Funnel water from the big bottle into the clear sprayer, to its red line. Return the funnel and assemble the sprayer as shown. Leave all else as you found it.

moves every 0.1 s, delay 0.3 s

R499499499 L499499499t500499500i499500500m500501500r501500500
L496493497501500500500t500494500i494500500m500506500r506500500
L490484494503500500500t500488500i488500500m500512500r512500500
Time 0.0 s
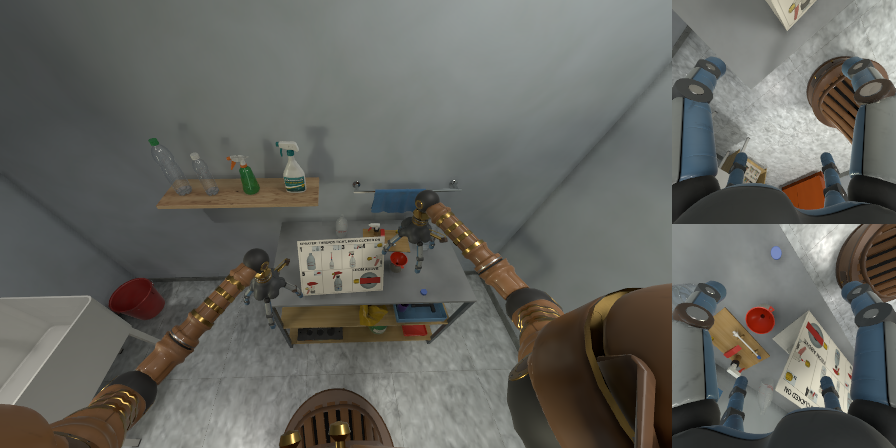C547 R581704400500600500401500486196t500390679i609500679m500609679r391500679e624641304 L435727352500600500599500515195t500610679i610500679m500390679r390500679e383661261

L483474490504500501500t500489500i488500500m500511500r512500500
L478466487505500501500t500492500i489500500m500511500r511500500e481492483
L475461486507500501500t500495500i489500500m500511500r511500500e478490479
L473458485508500501500t500495500i489500500m500511500r511500500e478489477
L472457485507500501500t500494500i489500500m500511500r511500500e479489477
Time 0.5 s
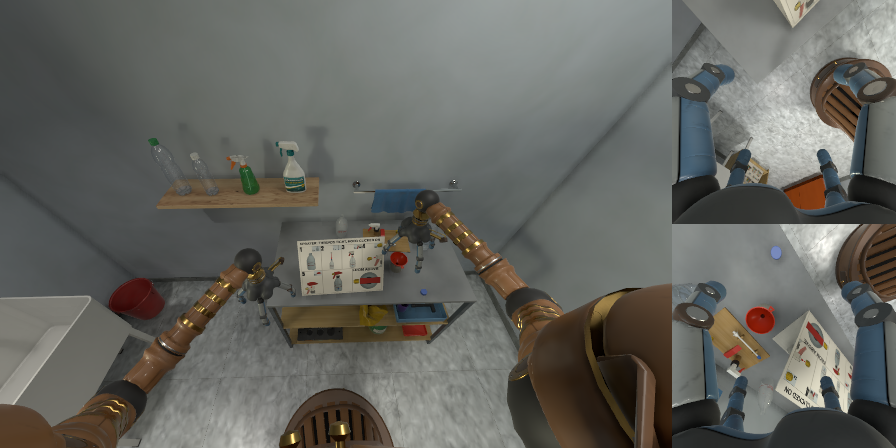C547 R581704400500600500401500486196t500390679i609500679m500609679r391500679e624641304 L430718349499600505599500514175t500597679i597500679m500403679r403500679e379660257

L473457485507500501500t500493500i489500500m500511500r511500500e481488478
R500499499 L476461486506500501500t500492500i489500500m500511500r511500500e483488480
L479467488505500501500t500491500i489500500m500511500r511500500e486490484
L483474491504500501500t500491500i488500500m500512500r512500500e490492489
L487481494t500491500i490500500m500511500r510500500e493494494
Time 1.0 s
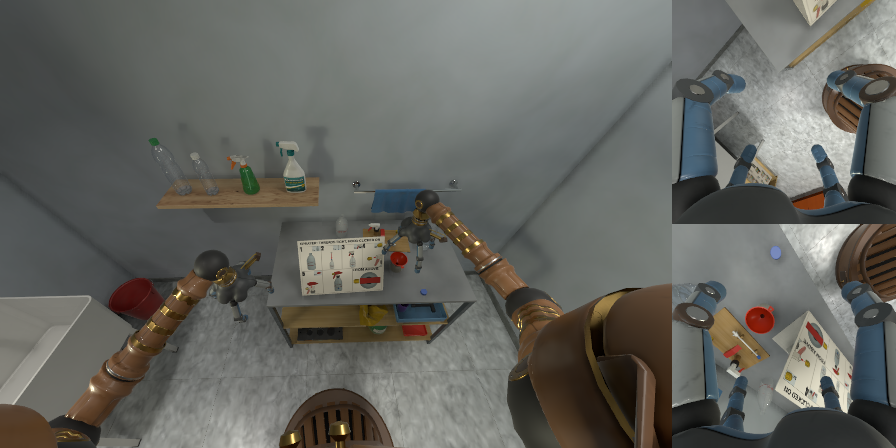C547 R581704400500600500401500486196t500390679i609500679m500609679r391500679e624641305 L416695342497598520599500514149t500588679i580500679m500420679r420500679e368654242

L493489496501500500500t500491500i495500500m500505500r505500500e496496499
L498496498t500491500i497500500m500504500r503500500
Lt500490500i498500500m500502500r502500500
Lt500493499i486500498m500514498r514500498
Lt500499500i499500500m500501500r501500500
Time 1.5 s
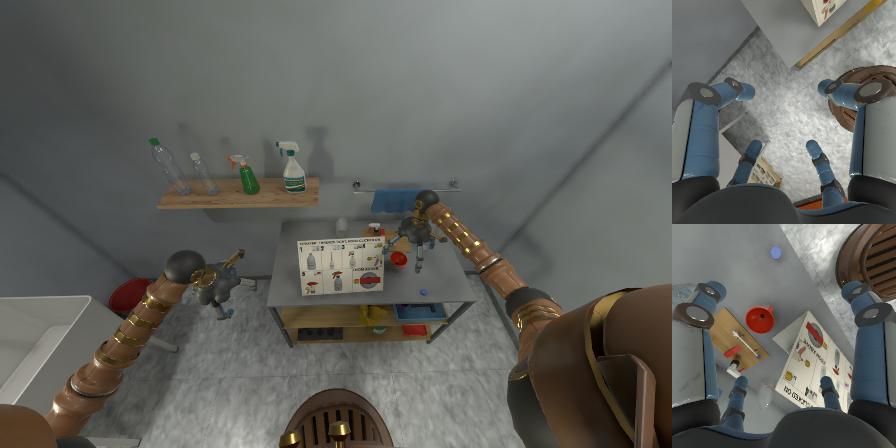C547 R581704400500600500401500486196t500390679i609500679m500609679r391500679e624641305 L409685339497597526599500514122t500575679i567500679m500433679r433500679e363650235

Lt500495499i495500499m500505499r505500499
L499499498t500499501i506500501m500494501r494500501
L499499497t500499500
hold
Lm500498500
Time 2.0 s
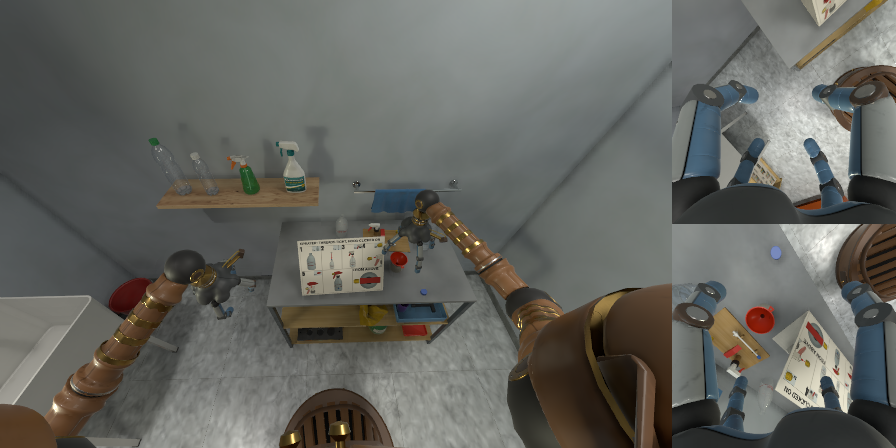C547 R581704400500600500401500486196t500390679i609500679m500609679r391500679e624641305 L409684339496597526599500514104t500564679i560500678m500440678r440500678e362650235

L500499499
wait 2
B504496496
B511491490
B518485483
B524479477
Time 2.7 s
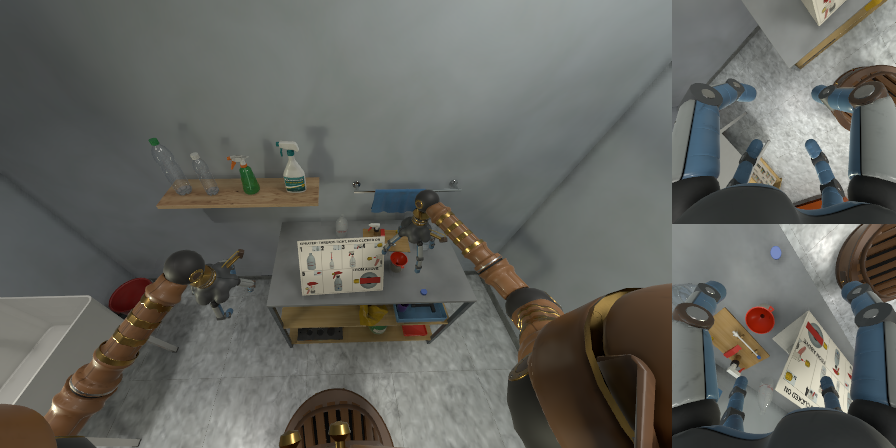C547 R581704400500600500401500486196t500390679i609500679m500609679r391500679e624641305 L409684339496597526599500514109t500564679i564500679m500435679r436500679e362650235

B530473471
B535468466
B538464462
B541462459
B544460456
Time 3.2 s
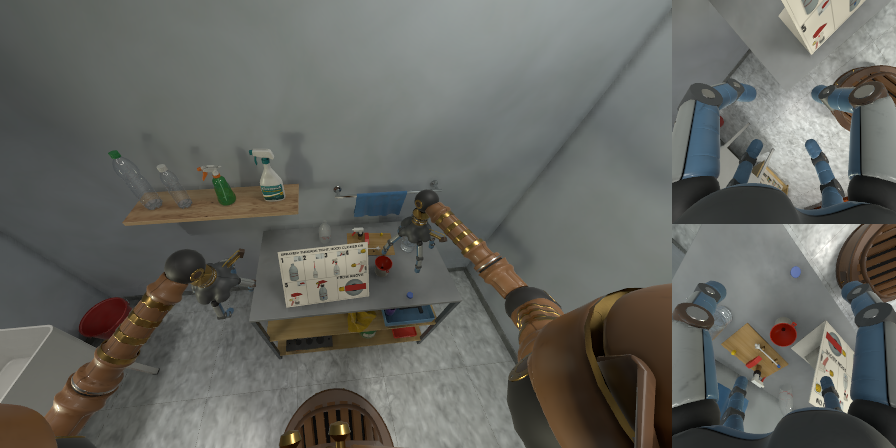C547 R582704401500600500401500486196t500390679i609500679m500609679r391500679e625641306 L410684340497597526599499514109t500564679i564500679m500435679r435500679e364650236

B545458455
B545458455
B545459455
B543460456
B540462460
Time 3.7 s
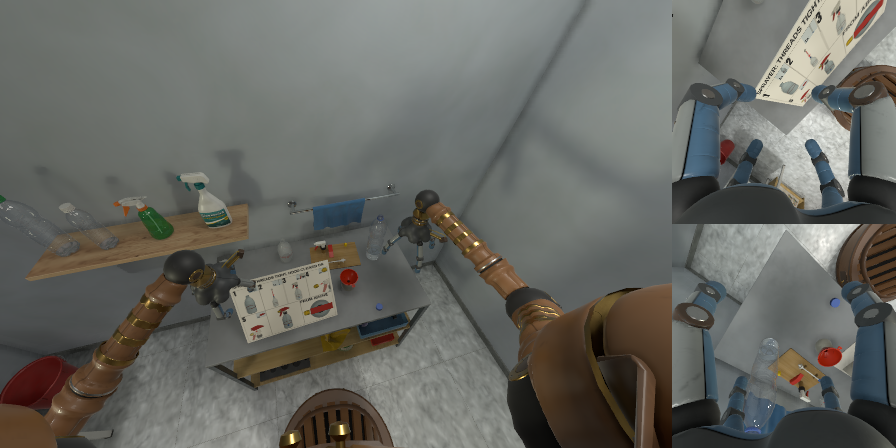C547 R581704400500600500401500486196t500390679i609500679m500609679r391500679e621641304 L409684339497597526599500514109t500564679i564500679m500435679r435500679e361650229

B536466464
B532471468
B527476473
B521482479
B515488486
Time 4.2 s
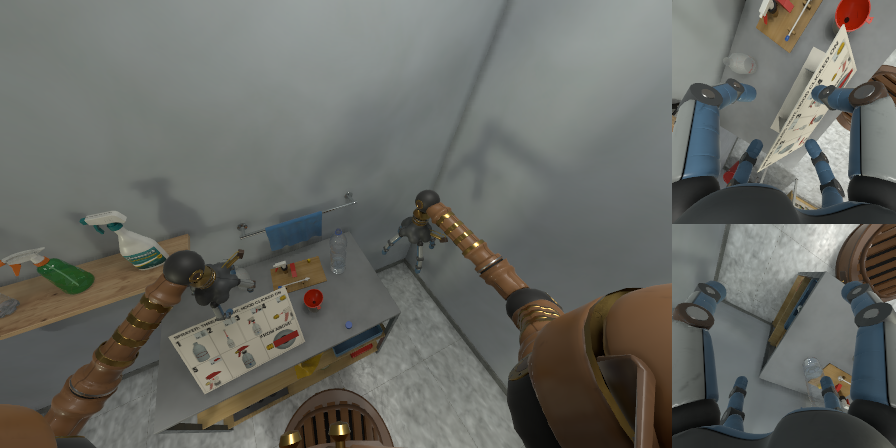C547 R581704399500600500401500486196t500390679i609500679m500609679r391500679e623641303 L409684338496597525599500514109t500564679i564500679m500435679r435500679e362650233

B508494492
hold
hold
hold
hold
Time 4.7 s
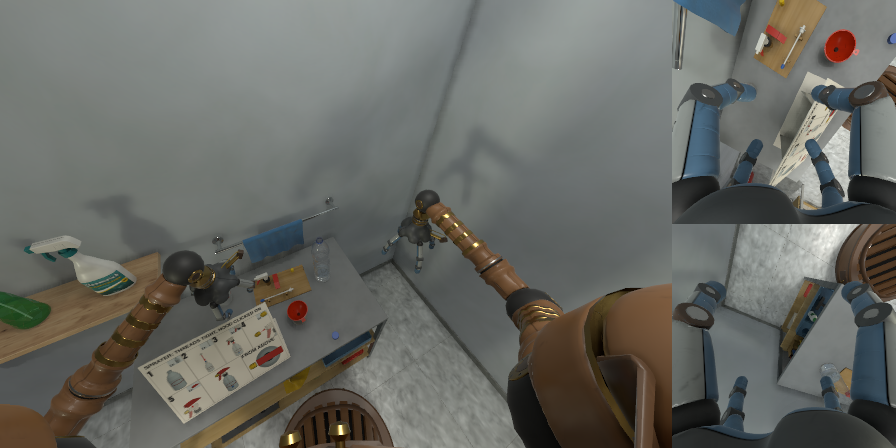C547 R580704399500600500401500486196t500390679i609500679m500609679r391500679e623641303 L408684338496597525599500514109t500564679i564500679m500435679r435500679e361650233

hold
hold
R501504499e499504502 L500504499e500505502
R500512498e499513502 L500512497e500513502
R499519497e499520502 L500520497e500520502
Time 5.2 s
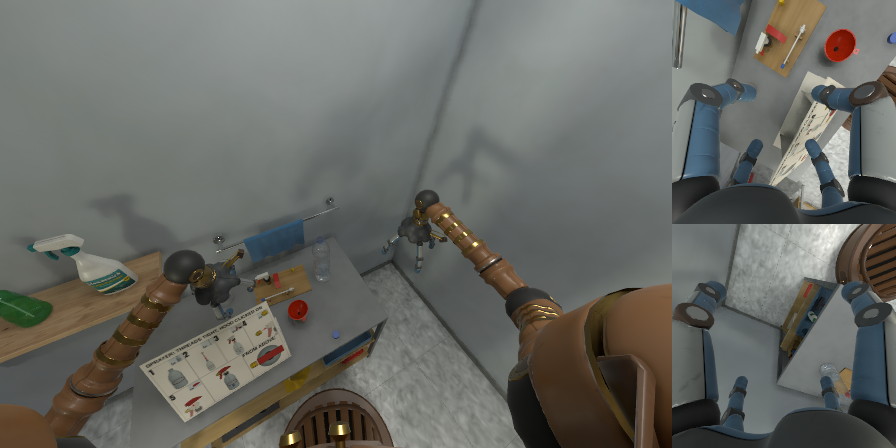C547 R581704400500600500401500486196t500390679i609500679m500609679r391500679e624641305 L409684339496597526599500514109t500564679i564500679m500435679r435500679e363650235

R499523498e498522502 L499524499e501523501
R500524499e498521502 L499524500e502522501
R500522500e498520502 L500522499e501520501
R500516499e499518503 L501516498e499519503
R500507498e501512503 L500507498e499513505
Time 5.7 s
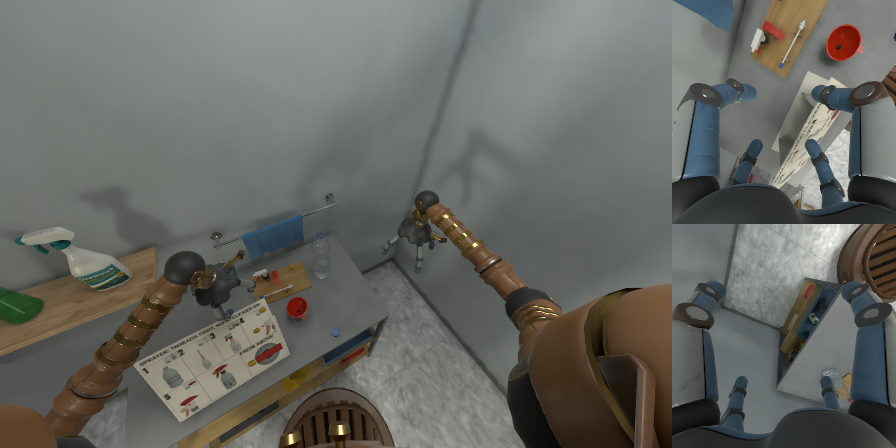C547 R581705400500600500401500486196t500390679i609500679m500609679r391500679e624641305 L409685339496597526599500514109t500564679i564500679m500435679r435500679e363650235

hold
L500499499
L500500499
hold
hold
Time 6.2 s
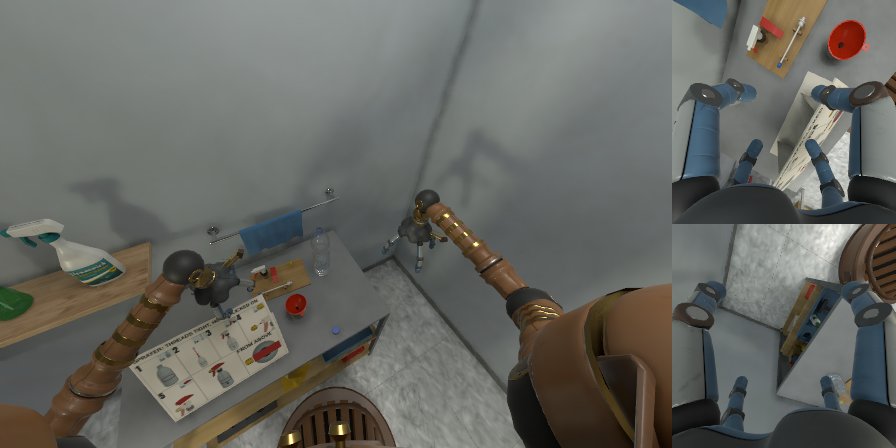C547 R581704400500600500401500486196t500390679i609500679m500609679r391500679e624641305 L409684338496597526599500514109t500564679i564500679m500435679r435500679e362650235

L495496500498506502500
L488491501496515504500
L480494506494523505500
L473502512493527506500e472466519
L469512518493529506500e474465520
L467519523494529505500e479468520
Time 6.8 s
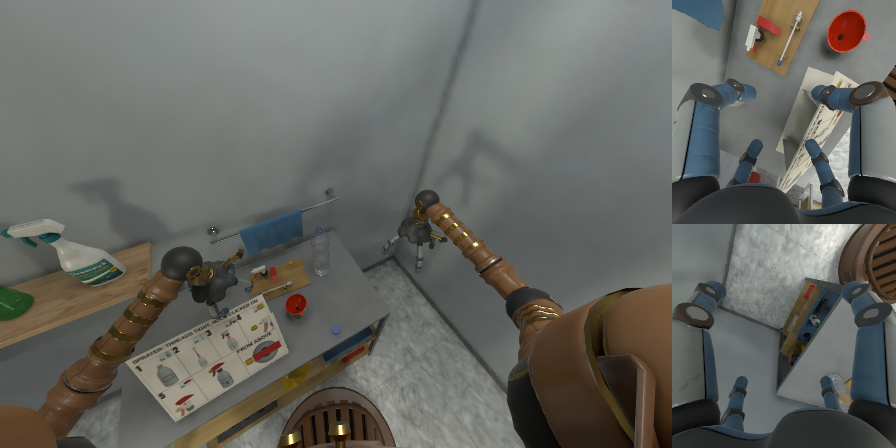C547 R581704400500600500401500486196t500390679i609500679m500609679r391500679e624641305 L406682339496597523600503503109t500564679i564500679m500435679r435500679e359646237

L466523525495528505500
L467525525496527506500
L468527525497526506500
L469528525497525506500
L469527525497525506500e496482526
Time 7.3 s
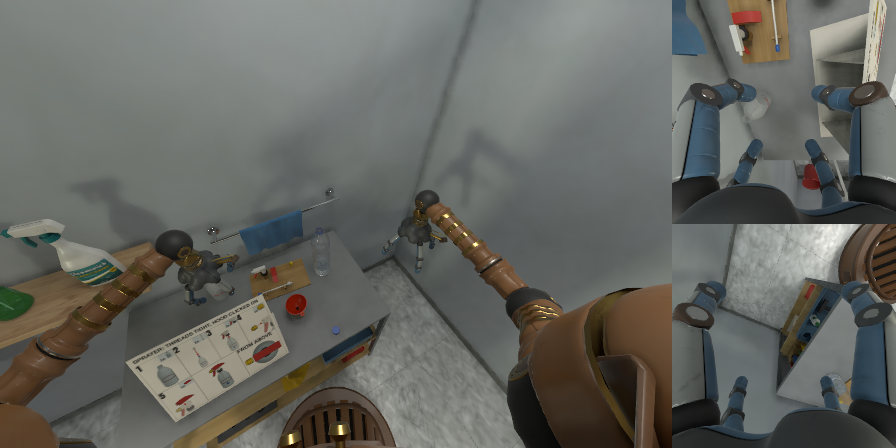C547 R581704400500600500401500486196t500390679i609500679m500609679r391500679e624641305 L391689348495599513589511455109t500564679i565500679m500435679r435500679e346628248

L469526525498526506500
L472522522498524506500
L477517518498521505500
R501499499 L483513513499516504500
L488509509499511503500
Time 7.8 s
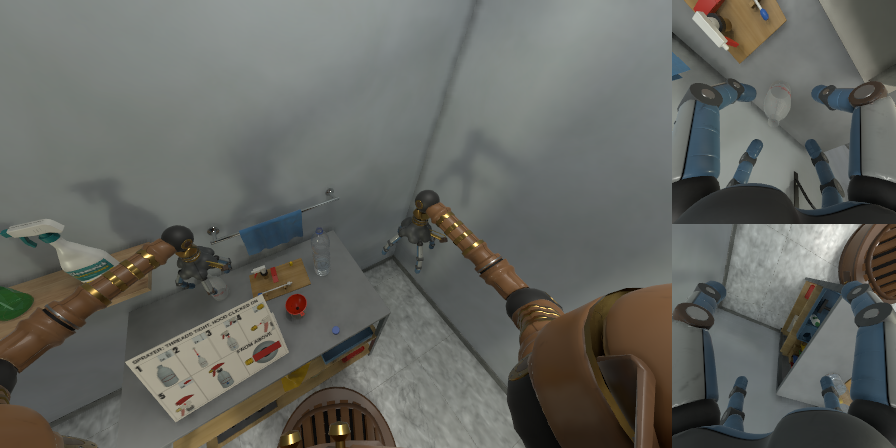C547 R581704400500600500401500486196t500390679i609500679m500609679r391500679e624641305 L371705364489599509549513414109t500564679i565500679m500435679r435500679e343618261

L494504504500506502500
hold
hold
L501500499500500500500
hold
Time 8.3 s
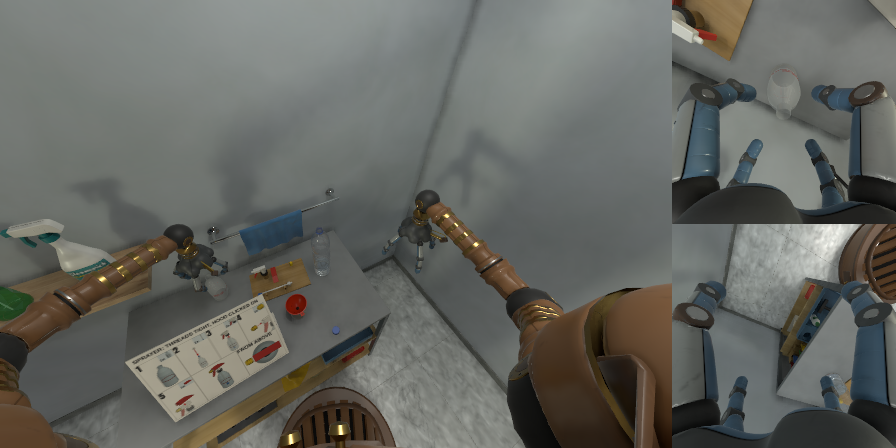C547 R581704400500600500401500486196t500390679i609500679m500609679r391500679e624641304 L362712371485599509523512403109t500564679i565500679m500435679r435500679e344615268

L500503499t500496500i495500500m500505500r505500500
L500511499t500495500e503502504
L501519499t500495500i495500500m500505500r505500500
L500524499500501500500t500495500i494500500m500505500r506500500
L499527499t500495500i494500500m500505500r506500500
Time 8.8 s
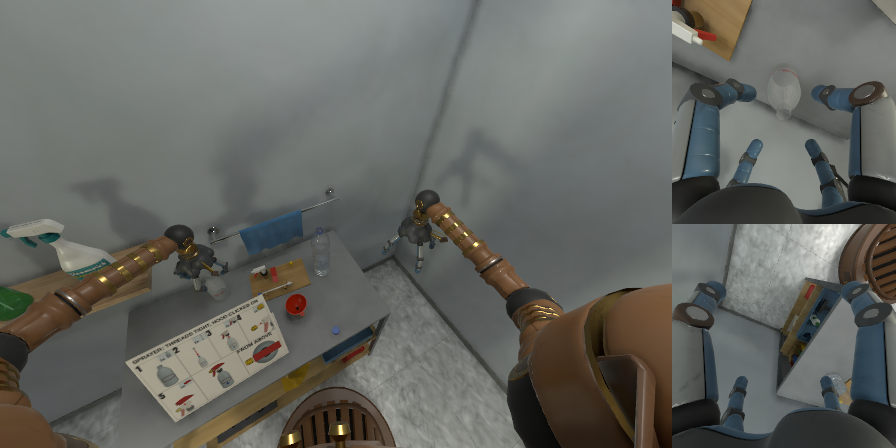C547 R581704400500600500401500486196t500390679i609500679m500609679r391500679e624641304 L362713371485599509523512403108t500564679i564500679m500436679r436500679e344615268

L500528500t500497499i495500499m500505499r505500499
L500527500t500499500i498500500m500502500r502500500e510512508
L499526500t500499500m500501500e510510508
L498523500t500496500i496500500m500504500r504500500
L498519500t500491500i490500500m500510500r510500500
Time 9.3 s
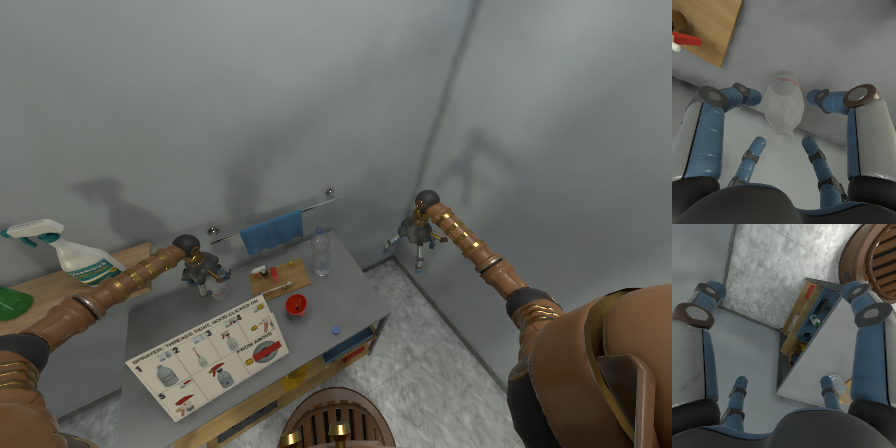C547 R581704400500600500401500486196t500390679i609500679m500609679r391500679e624641304 L362727372486599509522512403092t500556679i555500679m500444679r445500679e349622270

L499513499t500489500i487500500m500512500r513500500
L500505499t500489500i489500500m500512500r511500500
Lt500498500i496500499m500504499r504500499
Lt500496499i492500497m500507498r508500497
Lt500493497i488500495m500511496r512500495
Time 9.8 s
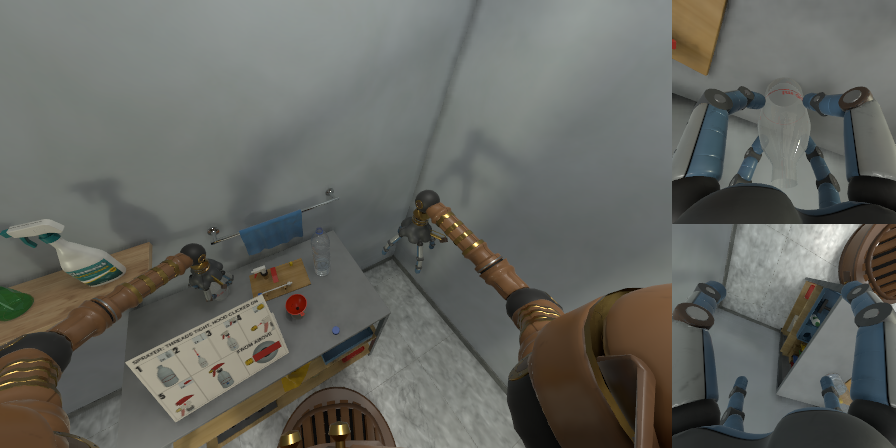C547 R581704400500600500401500486196t500390679i609500679m500609679r391500679e624641304 L361738372486599508522512403079t500549679i549500679m500451679r451500679e353627272

Lm500510496
hold
Lm500509497
hold
hold
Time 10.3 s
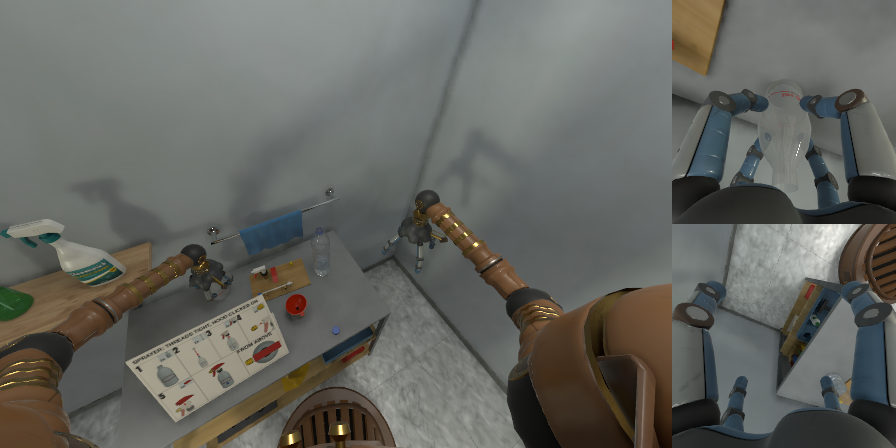C547 R581704400500600500401500486196t500390679i609500679m500609679r391500679e624641304 L361739372485599509522512403067t500544678i543500679m500457678r457500678e353627272

hold
hold
hold
L501498500
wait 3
L500488498
L500476498
L500471498e491486500
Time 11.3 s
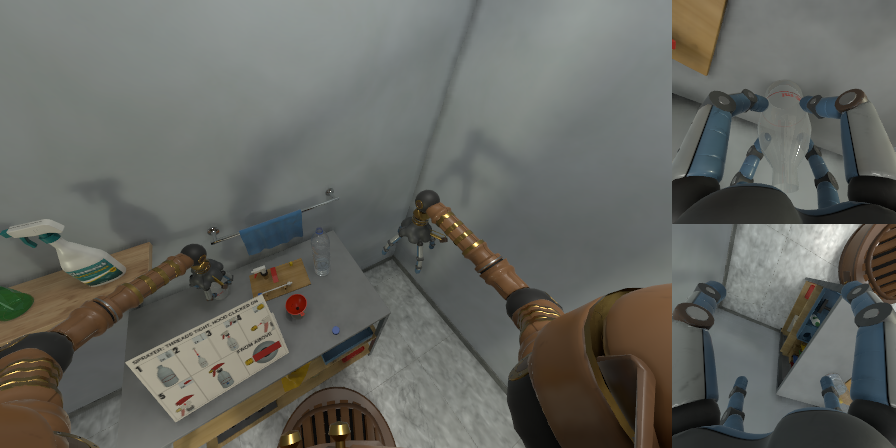C547 R581704400500600500401500486196t500390679i609500679m500609679r391500679e624641304 L361739372485599509522512403067t500544678i543500678m500457678r457500678e353627272

L503470496500499500500e491486500
L511467490500498499500e490488492
L520464483501497498500e489491486
L529465479501496497500e491494486
L538468479501496497500i489501497r510501497e495497490
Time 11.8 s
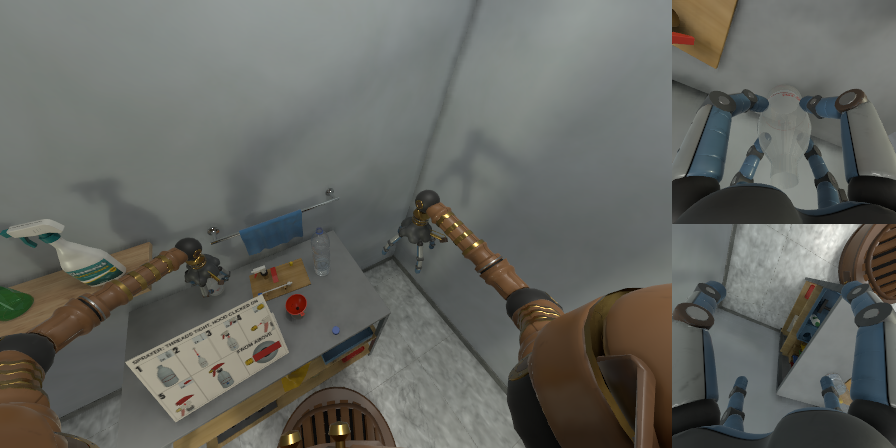C547 R581704400500600500401500486196t500390679i609500679m500609679r391500679e624641304 L362727372485598509522513403067t500543678i543500678m500457678r457500678e348621270

L544471482500496498500e500500499
L546473486500495498500e503501506
L549474491500495498500e506503513
L550475494499496499500e509504520
L550476497499496499500e511504525
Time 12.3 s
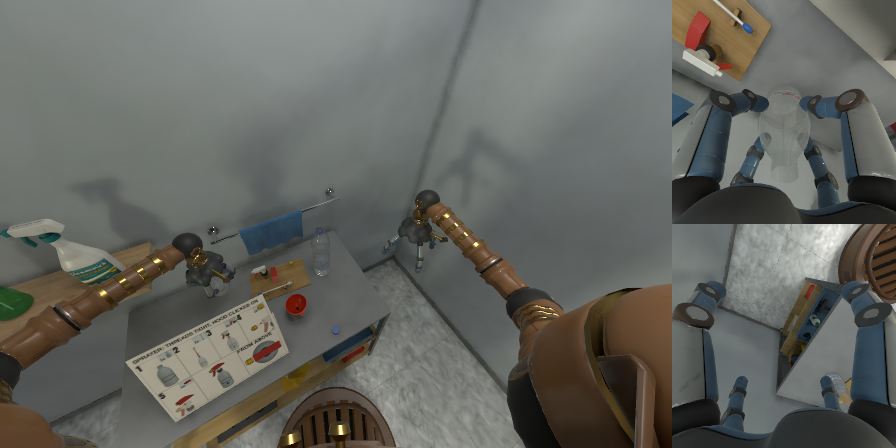C547 R581704400500600500401500486196t500390679i609500679m500609679r391500679e624641305 L379709362488599511530514406067t500544678i543500678m500457678r457500678e344618262

L551476499500496499500e514504529
L552478501500496499500e517505533
L552479503500496499500e521505536
L552481505499496499500e524505538
L552483506499496499500e527504540
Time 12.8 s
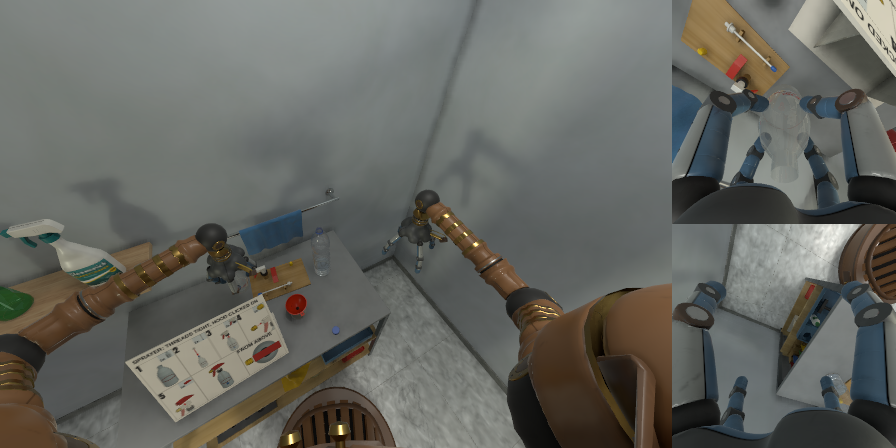C547 R581704400500600500401500486196t500390679i609500679m500609679r391500679e624641305 L406695360489599511538514409067t500544678i543500679m500458678r457500678e348620271

L552485507500496499500e530504540
L552487508500496500500e533503540
L553490508500497500500e536500541
L554493509500497500500e534487544
L553496509500496500500e536486542
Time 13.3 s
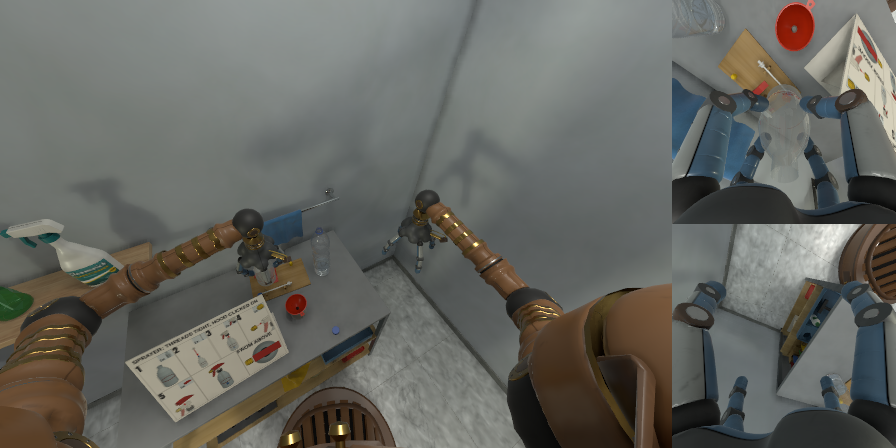C547 R581704400500600500401500486196t500390679i609500679m500609679r391500679e624641304 L435685363490599509545513412067t500544678i543500679m500458678r457500678e361622291

L553500509500496500500e541496535
L553505509500496499500e545504529
L552508509500496499500e547505525
L550514507500497500500e547506521
L549519506500497500500e548507518
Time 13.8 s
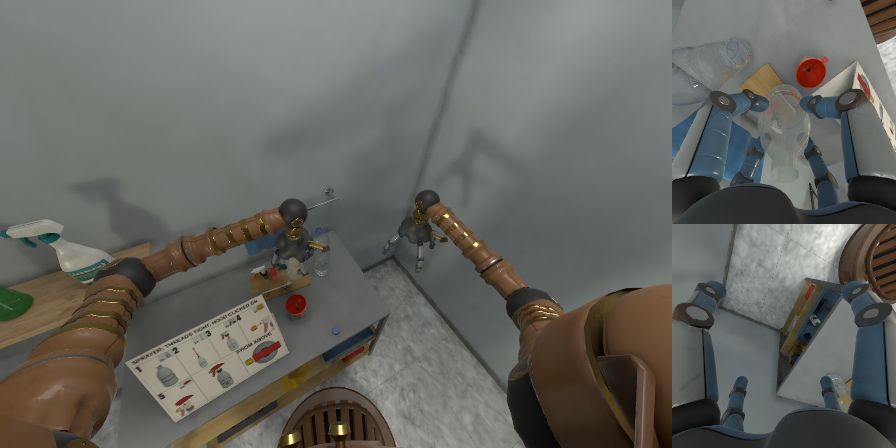C547 R581704400500600500401500486196t500390679i609500679m500609679r391500679e624641304 L464682369488599507552512415067t500544678i543500679m500458678r457500678e382619313

L547524505500496500500e547508514
L544529504501496500500e547509510
L540534503501496500500e545510506
L537537501500497500500
L533541499500497500500
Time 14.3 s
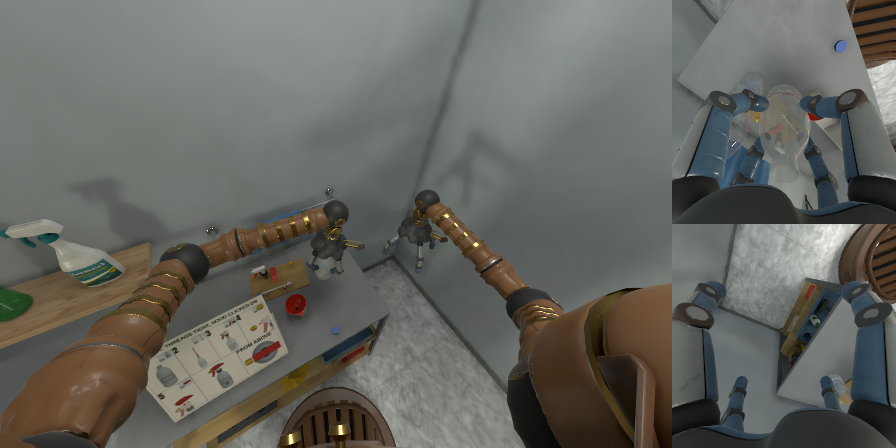C547 R581704400500600500401500486196t500390679i609500679m500609679r391500679e623641304 L493691373486599504558511420067t500544678i543500679m500458678r457500678e408622325

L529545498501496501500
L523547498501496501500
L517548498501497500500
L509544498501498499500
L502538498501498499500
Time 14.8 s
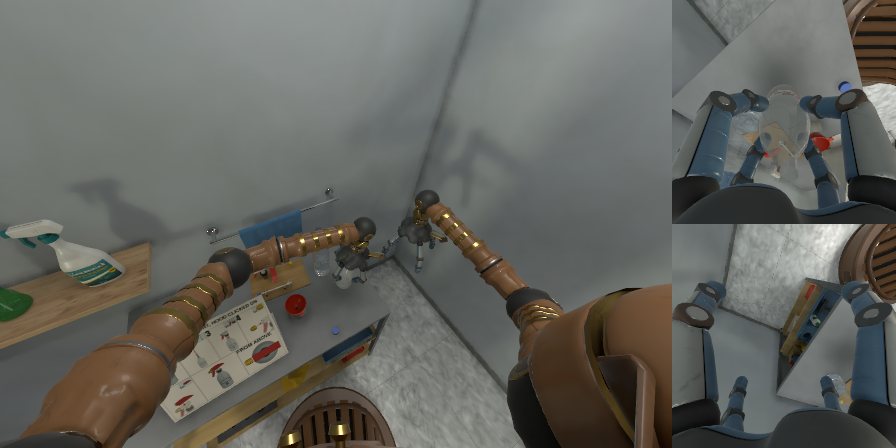C547 R580704399500600500401500486196t500390679i609500679m500609679r391500679e623641304 L512711374484599501564511424067t500544678i543500679m500458678r457500678e433629326

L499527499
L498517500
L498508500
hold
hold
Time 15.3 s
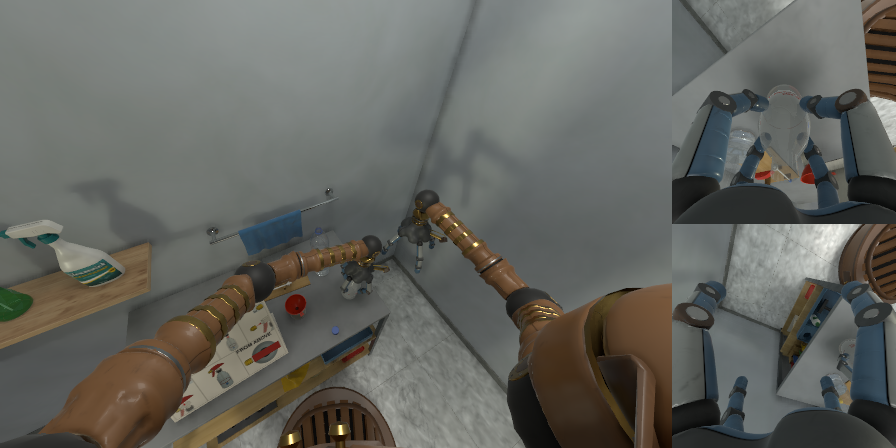C547 R580704400500600500401500486196t500390679i609500679m500609679r391500679e623641304 L519735373482598499568512427067t500544678i543500679m500458678r457500678e446636321

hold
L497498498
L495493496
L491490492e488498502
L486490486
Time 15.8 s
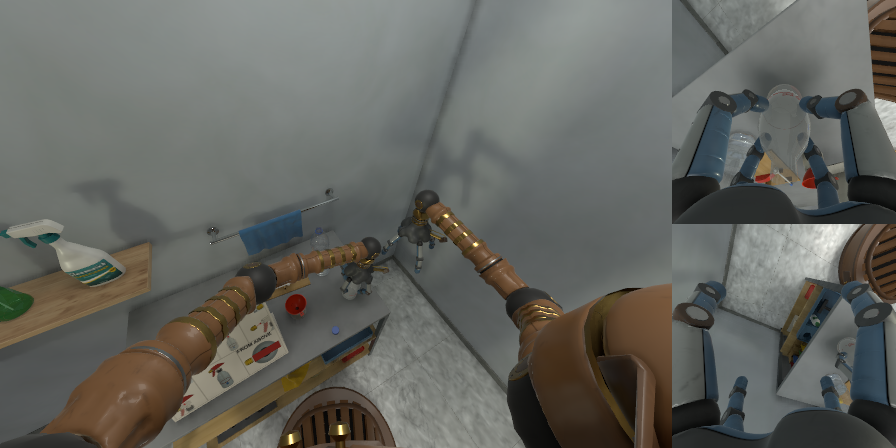C547 R580704400500600500401500486196t500390679i609500679m500609679r391500679e623641305 L519737374483599500568512427066t500543678i542500678m500457678r457500678e446637320

L481494481
L479499479
L481504481
L485507485
L490508490t500493498i490502497m500508498r510502497e495503497
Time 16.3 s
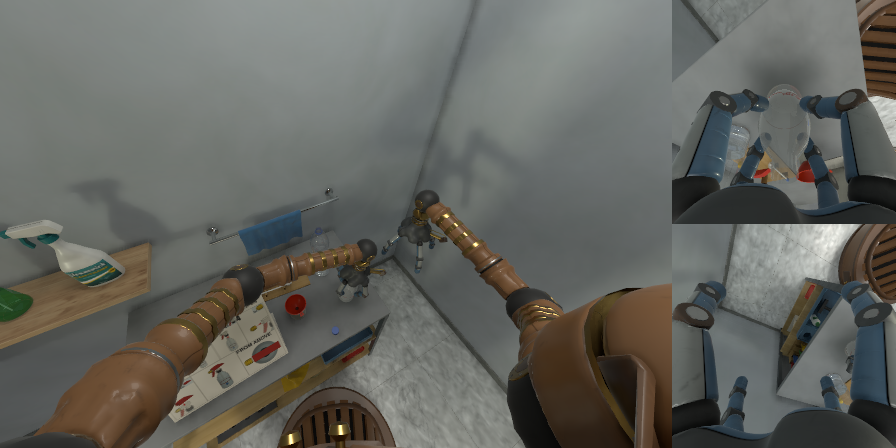C547 R580704399500600500401500486196t500390679i609500679m500609679r391500679e623641304 L514734368483599501568512427067t500544678i543500678m500457678r457500678e436639319

L494506494e499500500
L497503497
L499503497
hold
hold
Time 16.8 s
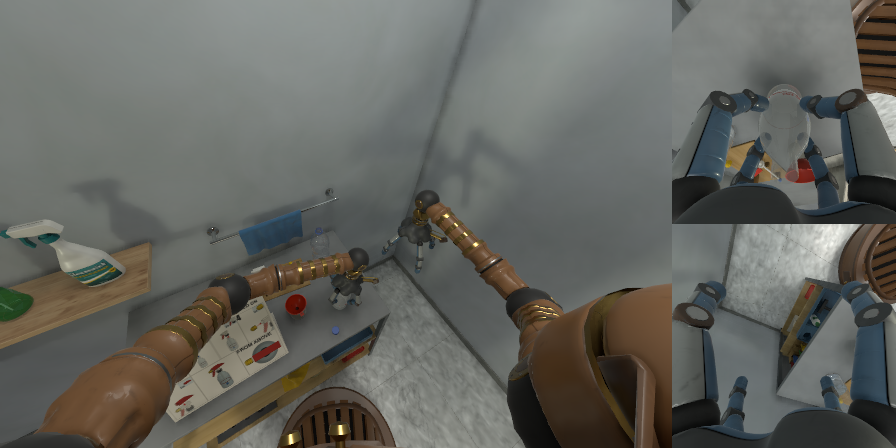C547 R581704400500600500401500486196t500390679i609500679m500609679r391500679e623641304 L507737361483599501568512427067t500544678i543501678m500458678r457501678e428643315

hold
L499499499500500500500
R499499499
L499500499
hold
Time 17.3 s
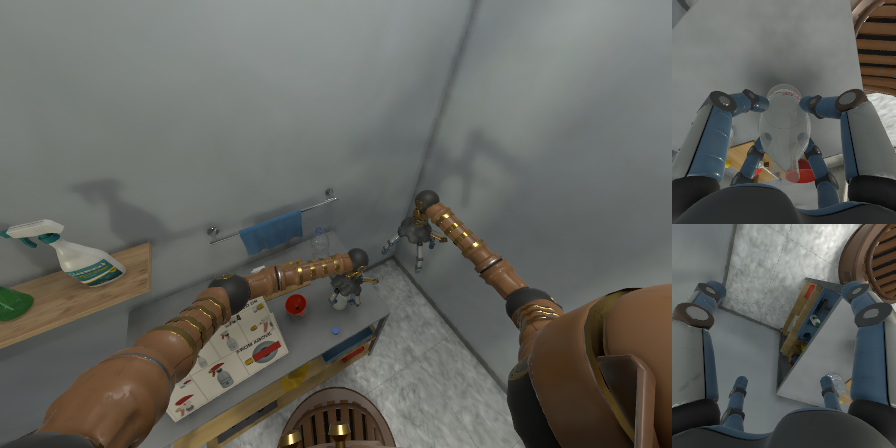C547 R581704400500600500401500486196t500390679i609500679m500609679r391500679e623641305 L507737361483599501568512427066t500543678i542500678m499457678r457501678e428643315

L499499499
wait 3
R498499498500501501500 Lt500493497i491501497r510501497
R492502498501505504500t500506500i494500500m500494500r506500500 Lt500496499i495501499m500504499r505500499
R485505497501509509500t500512500i489500500m500489500r511500500 Lt500501500i500500501m500499500r499500500
R480507497501512513500t500511500i489500500m500489500r511500500 Li501500500
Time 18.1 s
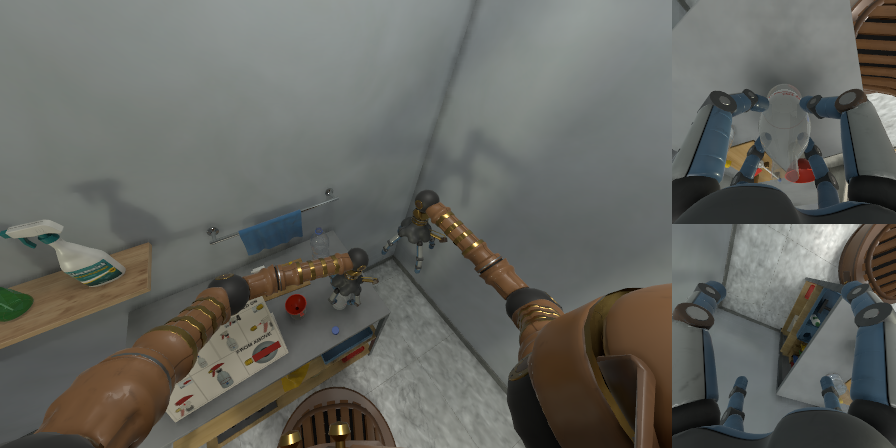C547 R580704400500600500401500486196t500390679i609500679m500609679r391500679e623641304 L507737361483599501568512427067t500544678i543501678m500458678r457501678e428643315

R479508497501514517500t500508500i489500500m500489500r511500500 Lt500502500i502500500m500498500r498500500
R480509497501515520500t500506500i491500500m500491500r509500500 Lt500502500i502500499m500498500r498500500
R481509496500515522500t500505500i496500500m500496500r504500500 L500498498t500503500i503500500m500497500r497500500
R482508496499514523500i501500500m500501500r499500500 L501490498t500509500i510500500m500491500r491500500
R484507497499512523500t500503501i488500501m500488501r512500501 L501481498t500514500i515500500m500486500r486500500
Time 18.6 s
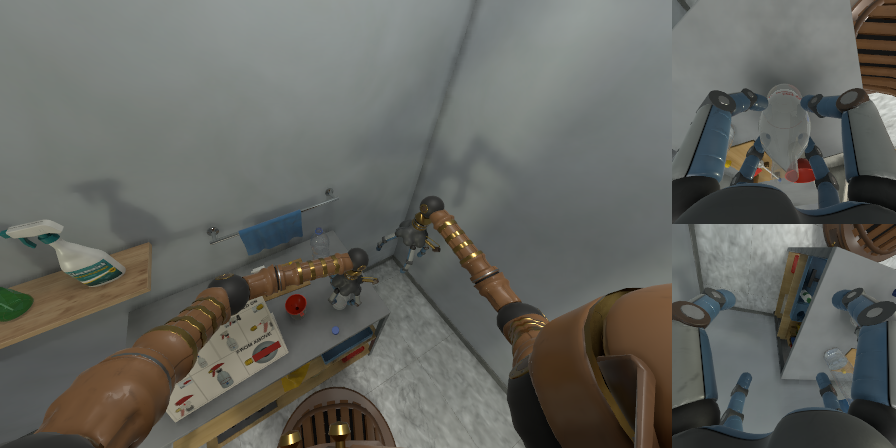C547 R571708399477597503403477507171t500404679i595500679m500595679r405500679e619649298 L507737361483599501568512427071t500546679i545501679m500455679r454500679e428643315

R485507498498511523500t500498500i499500500m500499500r501500500 L501476499t500515500i517500500m500483500r484500500
R485507497497510523500t500501500e486512490 L501474499e500490509
R485507497496509523500t500514500i484500500m500484500r516500500e487510493 L502472499
R486507498495509523500t500502499i501500499m500501499r499500499e486509496 L502471499
R485508497494508524500t500505500i493500500m500493500r507500500e486507500 L502472498499500501500
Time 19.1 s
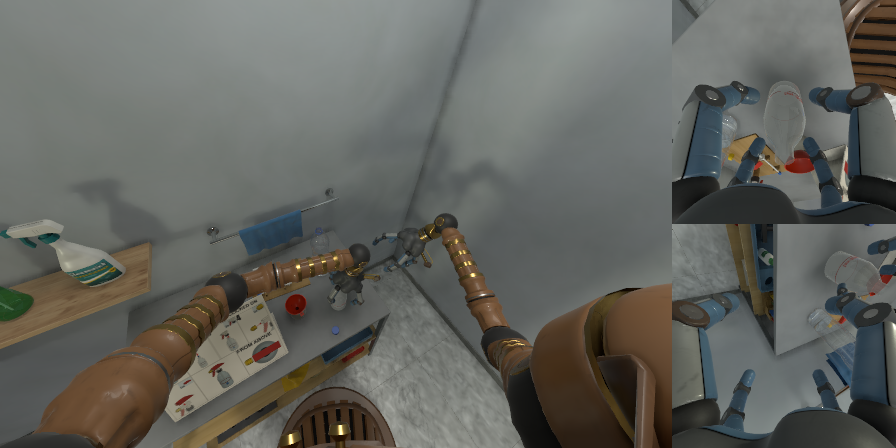C547 R560712398439579510427439530160t500408680i587500680m500587680r413500680e609661287 L508729361484599501568512427103t500562679i561501679m500440679r439500679e426642316

R484508497494507524500t500494499i510500499m500510499r490500499e486505503 L500473499500499501500
R483508497493507524500e487502507 L488479497500495499500
R481509497492506524500e488500511 L473486494501490497500
R480509497491505523500 L459498491502485496500
R478510496489504522500t500499500 L450510489502483496500
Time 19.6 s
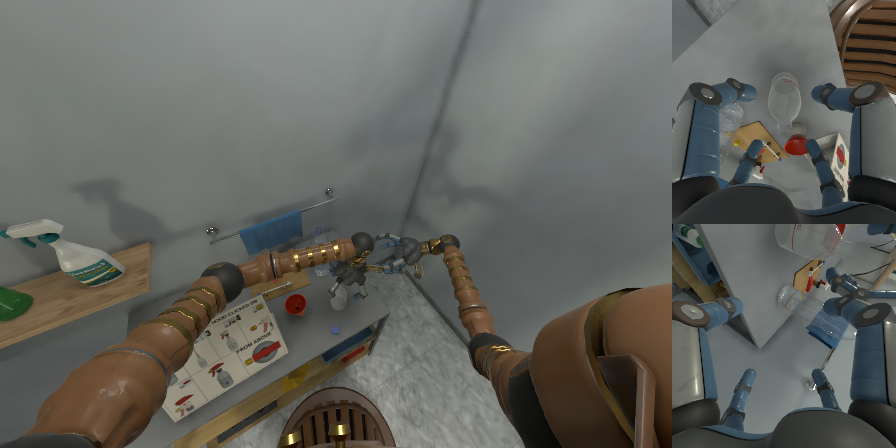C547 R552715398414549514461420545150t500414679i583500680m500583680r417500680e601666284 L509715361483599501568513428109t500564679i565501679m500436679r436500679e425636320

R478509496489503519500 L447515489501482496500e457520464
R480508497490502516500 L448515489501481496500e459517462
R484507498492501512500 L448513489501481496500e462516459
R487505498495501508500 L449511489500482496500e462507464
R493502498498501504500 L455508491500484496500e463496475
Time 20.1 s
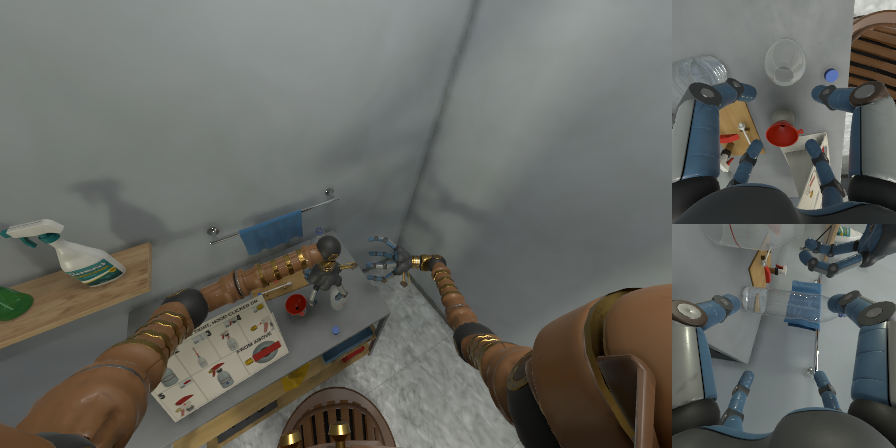C547 R540720397402509517504424565160t500410679i590500679m500590679r410500679e594666292 L485716356491600501588508453109t500564679i565501679m500436679r436500679e403645305

R497500498499500501500 L461506492500487497500e471496478
L470504493499491498500
L480502495499494499500
L490501497
hold
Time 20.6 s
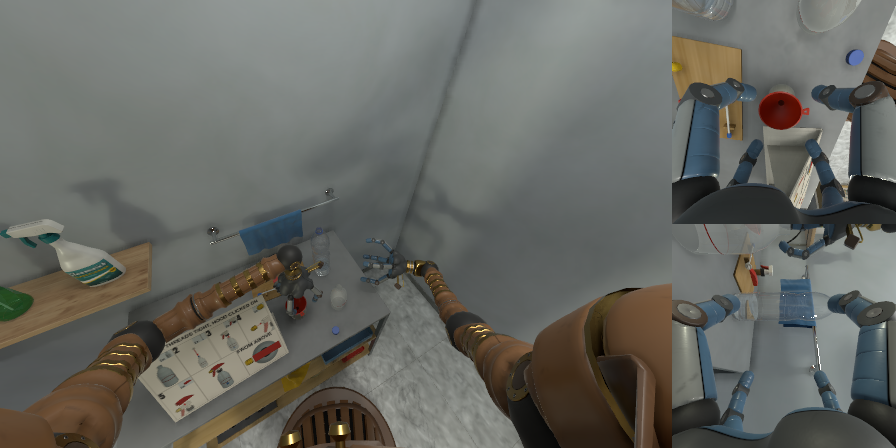C547 R536722397402500518513429570160t500410679i590500679m500590679r410500679e590664298 L462721352499600501598501480109t500564679i565501679m500436679r435500679e382648286

hold
hold
hold
hold
R499498498 L499499499
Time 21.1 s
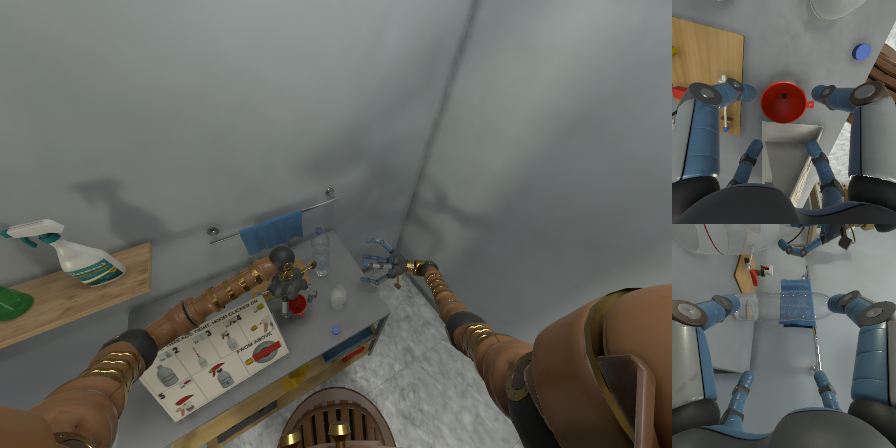C547 R536722397402500518513430570160t500410679i590500679m500590679r410500679e590664299 L457722351500600500599500485109t500564679i565501679m500436679r435500679e379649281

R499497497
hold
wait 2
L499505499
L499510499
L499514498
